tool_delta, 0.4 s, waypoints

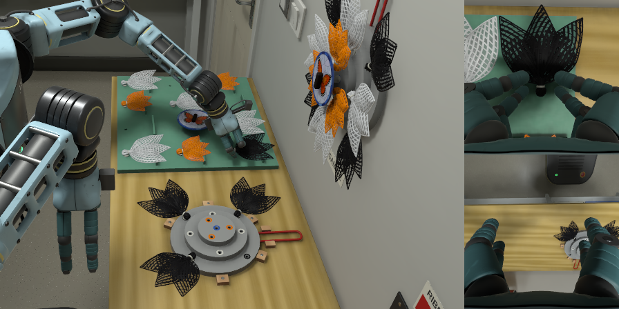R -167 625 561, 0 100 0, -16 0 99, 112, tips 19 -66 131, 19 66 131, -19 66 131, -19 -66 131. L 116 895 1171, 49 87 9, 17 0 -98, 28, tips 19 22 109, 19 -22 109, -19 -27 131, -19 27 131. Base. Camera 926, 7 62 78, 99 -11 0

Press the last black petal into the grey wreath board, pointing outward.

R500500500500500500500 L498500502500500500499t500500500i500501500m500510501r500492502 B500500500
